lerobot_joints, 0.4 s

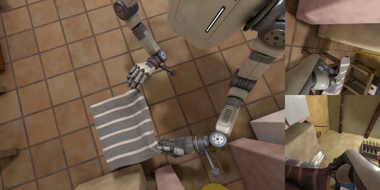R joints 9 26 -84 90 -108 -94 118, 355 -53 365, 99 0 -12, 12 -3 99, 0, tips 16 47 123, 25 54 127, 6 43 124, -13 47 122, -28 49 109. L joints 0 19 10 96 72 -58 86, 490 169 360, 49 -87 11, -47 -16 87, 0, tips 14 -41 125, 23 -50 126, 4 -50 125, -12 -47 122, -28 -49 109. Torso joints 60. Camera 431 51 977, -12 -10 -99, -60 80 -1
{"right_j1.pos": 9.0, "right_j2.pos": 26.4, "right_j3.pos": -83.9, "right_j4.pos": 89.8, "right_j5.pos": -108.4, "right_j6.pos": -94.4, "right_j7.pos": 118.4, "right_grip.pos": 0, "right_thumb_x.pos": 16.1, "right_thumb_y.pos": 47.3, "right_thumb_z.pos": 123.5, "right_index_x.pos": 25.5, "right_index_y.pos": 53.6, "right_index_z.pos": 126.6, "right_middle_x.pos": 5.6, "right_middle_y.pos": 43.4, "right_middle_z.pos": 123.7, "right_ring_x.pos": -12.8, "right_ring_y.pos": 46.8, "right_ring_z.pos": 121.6, "right_little_x.pos": -27.9, "right_little_y.pos": 49.3, "right_little_z.pos": 108.9, "left_j1.pos": -0.4, "left_j2.pos": 18.6, "left_j3.pos": 9.6, "left_j4.pos": 95.6, "left_j5.pos": 71.6, "left_j6.pos": -58.3, "left_j7.pos": 85.8, "left_grip.pos": 0, "left_thumb_x.pos": 14.4, "left_thumb_y.pos": -40.7, "left_thumb_z.pos": 124.8, "left_index_x.pos": 22.7, "left_index_y.pos": -50.0, "left_index_z.pos": 125.6, "left_middle_x.pos": 4.5, "left_middle_y.pos": -49.9, "left_middle_z.pos": 124.9, "left_ring_x.pos": -12.4, "left_ring_y.pos": -47.0, "left_ring_z.pos": 122.0, "left_little_x.pos": -27.7, "left_little_y.pos": -49.1, "left_little_z.pos": 109.3, "t1.pos": 59.6}

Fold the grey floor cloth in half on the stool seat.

{"right_j1.pos": 8.7, "right_j2.pos": 27.7, "right_j3.pos": -82.3, "right_j4.pos": 100.5, "right_j5.pos": -107.6, "right_j6.pos": -93.4, "right_j7.pos": 113.0, "right_grip.pos": 0, "right_thumb_x.pos": 19.2, "right_thumb_y.pos": 75.0, "right_thumb_z.pos": 108.3, "right_index_x.pos": 18.9, "right_index_y.pos": 34.1, "right_index_z.pos": 117.9, "right_middle_x.pos": 4.7, "right_middle_y.pos": 38.7, "right_middle_z.pos": 121.0, "right_ring_x.pos": -12.8, "right_ring_y.pos": 46.8, "right_ring_z.pos": 121.6, "right_little_x.pos": -27.9, "right_little_y.pos": 49.3, "right_little_z.pos": 108.9, "left_j1.pos": 3.4, "left_j2.pos": 23.5, "left_j3.pos": 8.7, "left_j4.pos": 104.0, "left_j5.pos": 66.4, "left_j6.pos": -67.3, "left_j7.pos": 103.8, "left_grip.pos": 0, "left_thumb_x.pos": 19.4, "left_thumb_y.pos": -73.8, "left_thumb_z.pos": 108.3, "left_index_x.pos": 18.4, "left_index_y.pos": -30.4, "left_index_z.pos": 116.7, "left_middle_x.pos": 5.2, "left_middle_y.pos": -41.5, "left_middle_z.pos": 120.8, "left_ring_x.pos": -12.4, "left_ring_y.pos": -47.5, "left_ring_z.pos": 121.9, "left_little_x.pos": -28.0, "left_little_y.pos": -48.5, "left_little_z.pos": 109.2, "t1.pos": 59.7}
